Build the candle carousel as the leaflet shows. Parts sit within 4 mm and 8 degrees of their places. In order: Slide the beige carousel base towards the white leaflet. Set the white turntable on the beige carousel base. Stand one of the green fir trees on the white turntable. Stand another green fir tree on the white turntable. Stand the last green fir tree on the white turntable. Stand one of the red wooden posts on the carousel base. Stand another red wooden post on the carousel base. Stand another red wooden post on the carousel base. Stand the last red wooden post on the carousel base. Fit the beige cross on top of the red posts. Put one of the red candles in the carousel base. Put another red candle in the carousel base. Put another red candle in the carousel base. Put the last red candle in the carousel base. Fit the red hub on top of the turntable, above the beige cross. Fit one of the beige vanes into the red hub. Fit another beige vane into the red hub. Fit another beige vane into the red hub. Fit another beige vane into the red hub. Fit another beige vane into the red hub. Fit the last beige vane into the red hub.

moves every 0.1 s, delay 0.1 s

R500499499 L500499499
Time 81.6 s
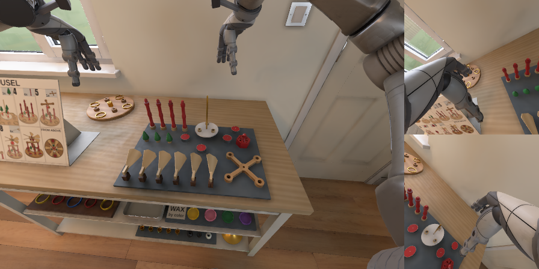C541 R519541384500600500482500598104t509490633i525612635m507613635r489613631e600521330 L417541363500600500518500402104t509510633i525388635m506387635r489387631e366532282

R500497499 L501497499
R501493499e499494501 L501492499e501494502
R501486499e499487501 L501486498e501487501
R500479498e498483501 L500479498e501482502
R500474498e497480501 L500475498e502480503
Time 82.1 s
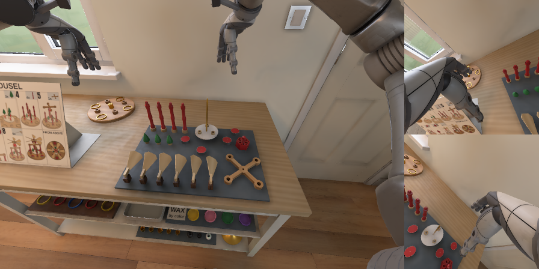C541 R519540384500600500482500598104t509490633i525612635m507613635r489613631e600522330 L417541363500600500518500402104t509510633i525388635m506387635r489387631e366533282

R500475499e497479501 L500475499e502479503
R500480499e499482501 L500479499e501482502
R501481499e499483501 L501481499e501483502
R501481499e499483501 L501481499e501483502
R500480498e499483501 L500480499e501482502
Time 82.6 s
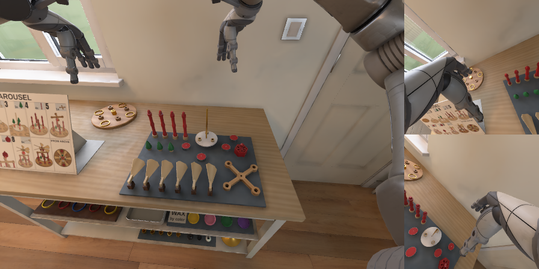C541 R520539384500600500482500598104t509490633i525612635m507613635r489613631e600521330 L417539363500600500518500402104t509510633i525388635m506387635r489387631e366532282

R500480498e498482502 L500480499e501482502
R500480499e499481502 L500480499e501481502
R500478499e499480501 L501477499e501480502
R501478499e498480501 L501478499e501480502
R501479499e499481501 L500479498e501481502
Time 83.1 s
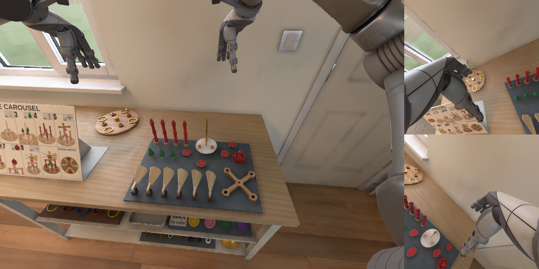C541 R519539384500600500482500598104t509490633i525612635m507613635r489613631e600522330 L417539363500600500518500402104t509510633i525388635m506387635r489387631e366533282

R501480499e499481501 L500480498e501481501
R500482498e499483502 L500483499e500483501
R500488498e500488502 L501488499e500488501
hold
hold
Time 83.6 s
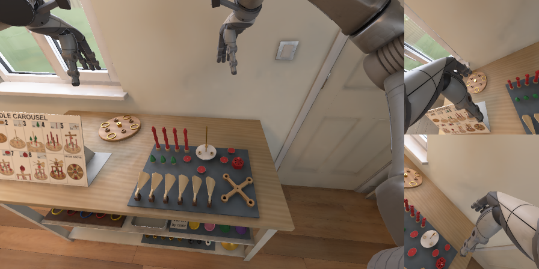C541 R519541384500600500482500598104t509490633i525612635m507613635r489613631e600522330 L417541363500600500518500402104t509510633i525388635m506387635r489387631e366533282

hold
hold
hold
hold
B501505499
B503512497
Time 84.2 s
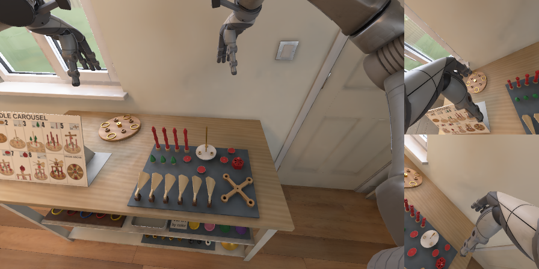C541 R519540384500600500482500598104t509490633i525612635m507613635r489613631e600521330 L417541363500600500518500402104t509510633i525388635m506387635r489387631e366532282

B505520494
B507527492
B509534490
B511541489
B512548487
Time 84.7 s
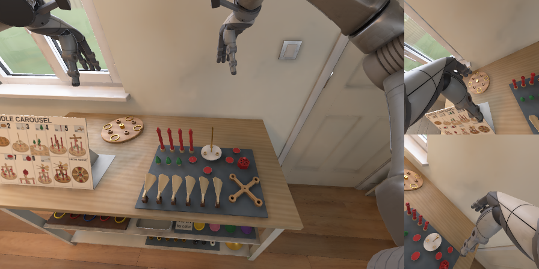C541 R519541384500600500482500598104t509490633i525612635m507613635r489613631e600521330 L417541363500600500518500402104t509510633i525388635m506387635r489387631e365532282

B514553485
B515557483
B516560483
B517564482
B518567481
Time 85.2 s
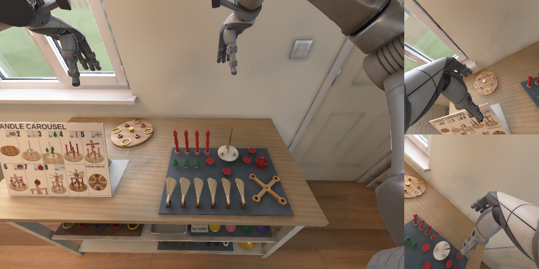C541 R519541384500600500482500598104t509490633i525612635m507613635r489613631e600521330 L417541363500600500518500402104t509510633i525388635m506387635r489387631e366532282

B518568481
B518568481
B518568481
B517566481
B516564482
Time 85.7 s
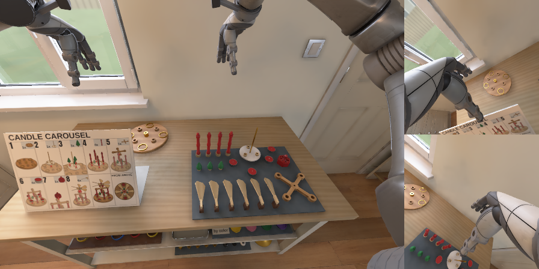C541 R519540384500600500482500598104t509490633i525612635m507613635r489613631e597521330 L417541363500600500518500402104t509510633i525388635m506387635r489387631e363532283

B516560483
B515557484
B514552485
B512546486
B510539489
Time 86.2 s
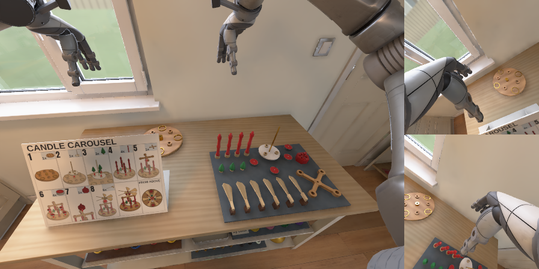C541 R520540384500600500482500598104t509490633i525612635m507613635r489613631e601521330 L417541363500600500518500402104t509510633i525388635m506387635r489387631e366532282

B509533491
B507527492
B505519494
B503511497
hold
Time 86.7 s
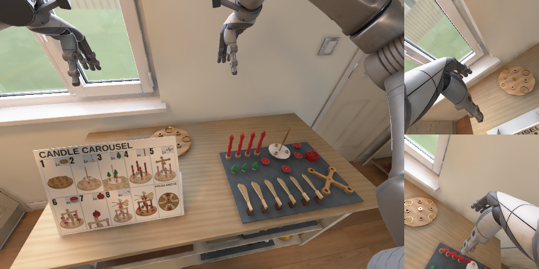C541 R520540384500600500482500598104t509490633i525612635m507613635r489613631e601521330 L418541363500600500518500402104t509510633i525388635m506387635r489387631e367532282

hold
hold
hold
hold
hold
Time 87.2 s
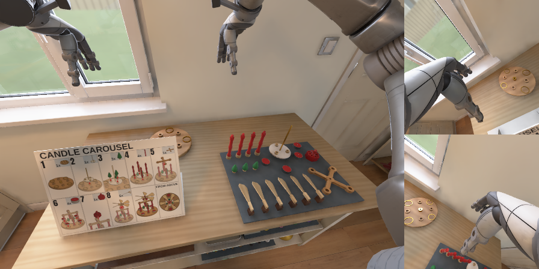C541 R519540384500600500482500598104t509490633i525612635m507613635r489613631e600521330 L417541363500600500518500402104t509510633i525388635m506387635r489387631e365532282

hold
Rr499486501
Rr499458493
Ri501500500r500436464
Rr501451446
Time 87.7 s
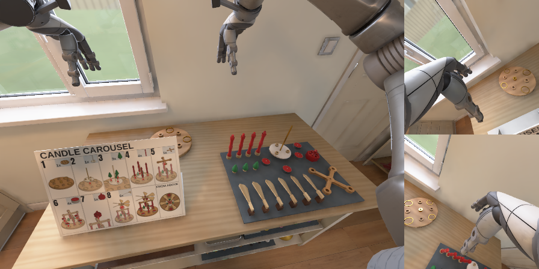C541 R519540384500600500482500598104t509490633i525612635m507613635r488593631e600521330 L417541363500600500518500402104t509510633i525388635m506387635r489387631e366532282

Rr502477455
hold
Rr501499493
Rt500503501i500499500m500499500r500501495
R498503499t501506501i500495501m500496500 L498499495
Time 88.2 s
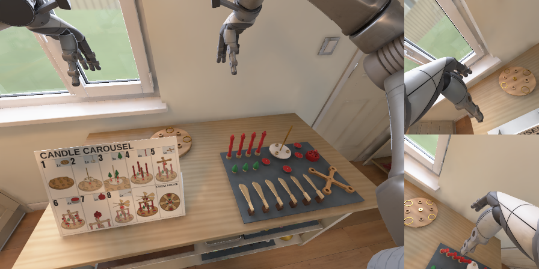C541 R519540384500600500482500598104t509490633i526612635m507613635r489543575e600521330 L417541363500600500518500402104t509510633i525388635m506387635r489387631e366532282

R494509501500499500500t501509500i500492500m500493500 L494499491500499500500
R486519503t502510500i500491500m500490500 L486499484500498500500
R478529506501498500500t502509500i500491500m500489500 L477499475500497500500
R471537507501497500500t502510500i500491500m500489500 L471499468500496500500
R468542508501496500500t502510500i500490500m500490500 L468499465500495500500
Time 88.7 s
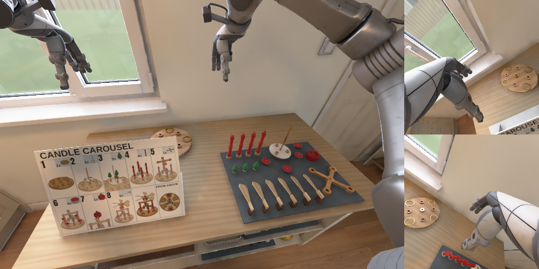C541 R513549385500600500480500598082t511503634i526600636m506601635r489544571e597525333 L411541356500600500520500402104t509510633i525388635m506387635r489387631e361532274

R468544509501496501500t502511500i500489500m500490500 L468499464500495500500
R468544509501497501500t502510500i500489500m500490500 L468499464499495500500
R468545509501497501500t502510500i500489500m500489500 L468498464499495500500
R468545509501497501500t501508500i500495500m500490500 L468498464500496500500
R469545510501497501500t500502500i500495500m500495500 L468499464500496500500
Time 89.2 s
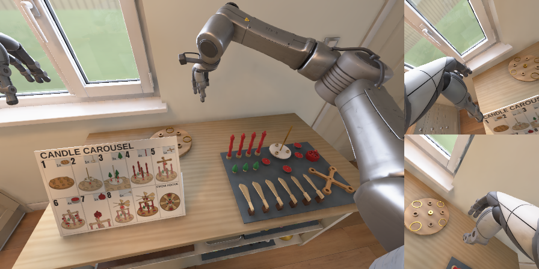C541 R496573391500600501474499597049t513519634i526583636m506584635r489544571e585537340 L394541337500600500530500404104t509510633i525388635m506387635r489387631e352529249

R469544510501496500500t500502500m500497500 L469499463499495500500
R469544510502496500500t500502499i500497499m500498499 L469498464499495500500
R469545509502497501500t500499500i500499500m501500500 L469498464500495500500
R469544509501497501500t500499500 L470498466500495500500
R469545510501497501500t500505500i500497500m500497500r500500499e467531502 L473498468500496500500e520477453
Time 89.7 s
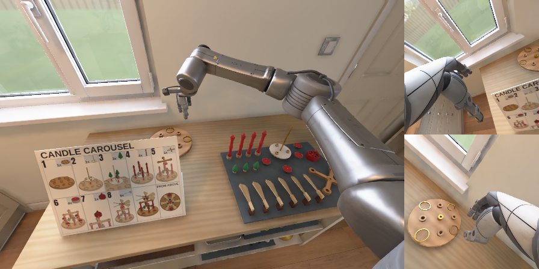C541 R478598396500600502468498595039t514523634i526578635m507578635r489544571e570550344 L376541318500600500538500407104t509510633i525388635m506387635r489387631e355518214

R469544510502497501500t500499500i500499500m499500500r500499500 L480499476500497500500
R469545510502496501500t500500501i500501500 L487499485500498500500
R472541510t500499500m500501500 L494499492
R478537507501498501500i500501500 L499499496500499500500
R486526504r500501500
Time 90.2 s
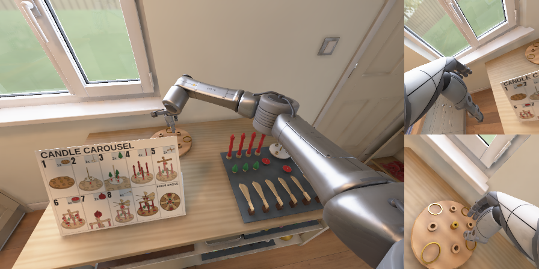C541 R460623402500600502462498592039t514523634i526578635m506578635r489543571e551564344 L366541307501600500542500409104t509510633i525388635m506387635r489387631e363509197

R494516502501499501500
R499507501
hold
hold
hold
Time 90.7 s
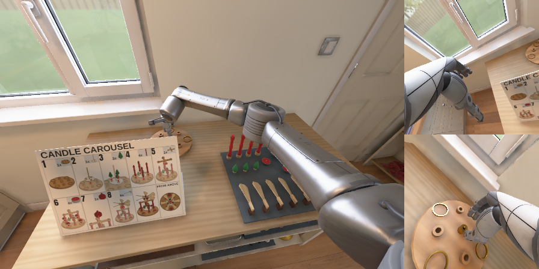C541 R456631403499600503460497592038t514524634i526578635m507578635r489544571e546568342 L366541307501600500543500410104t509510633i525388635m506387635r489387631e363509196

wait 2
R503498498 L503498499
hold
R502498499
L501499498
hold
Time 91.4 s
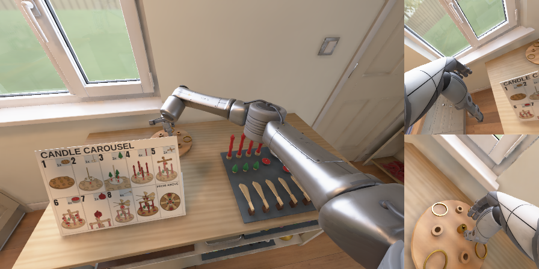C541 R456631403499600503460497592038t514524634i526578635m507578635r489544571e547568343 L367540307501600500543500410104t509510633i525388635m506387635r489387631e363509197

hold
R501503499
R501507499
R501513499
R502516499
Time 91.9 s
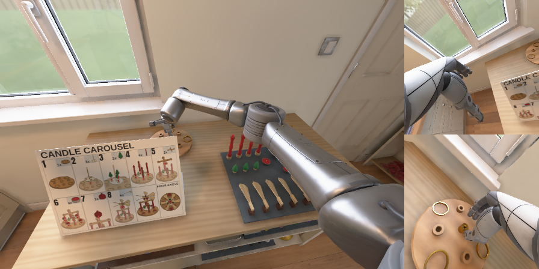C541 R456633403499600503460497592038t514524634i526578635m507578635r489544571e546569342 L367541307501600500543500410104t509510633i525388635m506387635r489387631e363509196

R502516499
R501514499
R501509499
R501504499
R501501499
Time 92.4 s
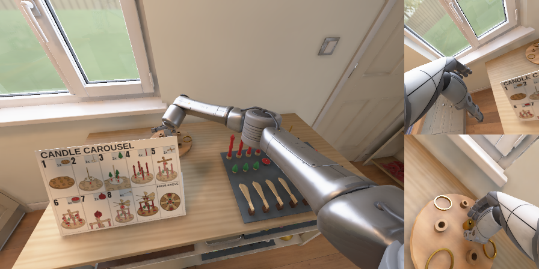C541 R457641403499600503460497592038t514524634i526578635m507578635r489544571e545573341 L367541307501600500543500410104t509510633i525388635m506387635r489387631e363509196

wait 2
Rt500501500i500498500m500498500
Rt501504500i500495500m500495500
Ri500495500
Ri500495500m500495500
Rt500503500i500495500m500495500
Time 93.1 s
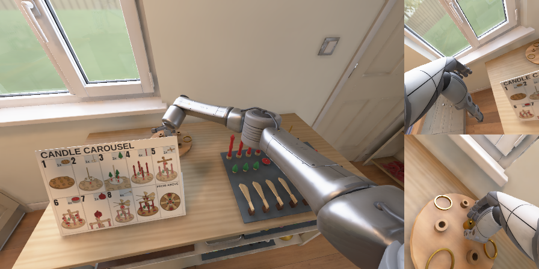C541 R456641403499600503460497592031t515527634i526574635m507574635r489544571e545574341 L367541307501600500543500410104t509510633i525388635m506387635r489387631e363509196

Ri500495500m500495500
Rt500503500i500495500m500495500
Rt500503500i500495500m500495500
Rt501503500i500495500m500495500
Rt501504501i500499500m500495500
